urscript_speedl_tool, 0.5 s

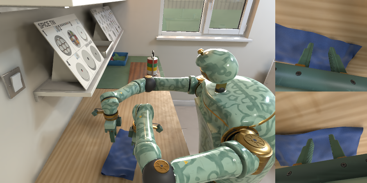R -109 618 669, 5 100 -1, 6 0 100, 37. L 4 620 592, -13 99 3, -15 1 -99, 37. Base. Camera 676, 1 47 88, 100 -2 0

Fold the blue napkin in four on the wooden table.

speedl(in_tool([-0.002, -0.055, 0.054, 0.00, -0.01, 0.17]), a=5) # right
rq_move(169) # right
speedl(in_tool([0.000, -0.048, 0.055, 0.00, 0.00, 0.00]), a=5) # left
rq_move(169) # left
set_base([0.000, 0.000, 0.000])
